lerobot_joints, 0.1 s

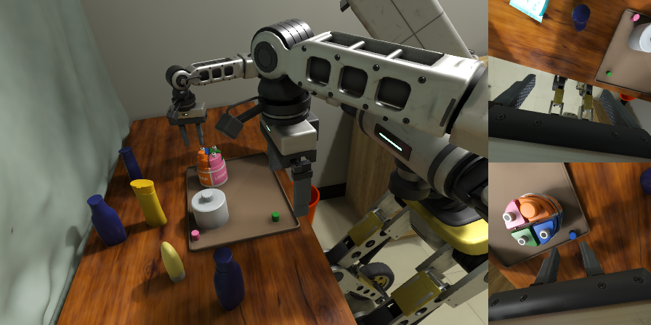R joints 112 48 -109 66 -76 94 -60, 529 -375 123, 0 0 -100, 97 -25 0, 36. L joints 142 28 -110 91 -45 97 -122, 387 115 282, 0 0 -100, 0 -100 0, 110. Torso joints 229. Base. Camera 505 464 585, -12 -81 -57, -97 22 -11
{"right_j1.pos": 112.3, "right_j2.pos": 48.4, "right_j3.pos": -109.3, "right_j4.pos": 65.7, "right_j5.pos": -75.7, "right_j6.pos": 94.1, "right_j7.pos": -60.2, "right_grip.pos": 33, "left_j1.pos": 142.0, "left_j2.pos": 28.3, "left_j3.pos": -110.3, "left_j4.pos": 91.4, "left_j5.pos": -45.4, "left_j6.pos": 96.8, "left_j7.pos": -122.5, "left_grip.pos": 100, "t1.pos": 229.4, "forward.pos": 0.0, "left.pos": 0.0, "turn_left.pos": 0.0}

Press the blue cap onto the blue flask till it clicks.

{"right_j1.pos": 107.4, "right_j2.pos": 50.1, "right_j3.pos": -109.3, "right_j4.pos": 66.4, "right_j5.pos": -77.5, "right_j6.pos": 89.3, "right_j7.pos": -71.2, "right_grip.pos": 33, "left_j1.pos": 142.0, "left_j2.pos": 28.4, "left_j3.pos": -110.3, "left_j4.pos": 91.5, "left_j5.pos": -45.4, "left_j6.pos": 96.8, "left_j7.pos": -122.4, "left_grip.pos": 100, "t1.pos": 229.5, "forward.pos": -0.1, "left.pos": 0.0, "turn_left.pos": 0.0}
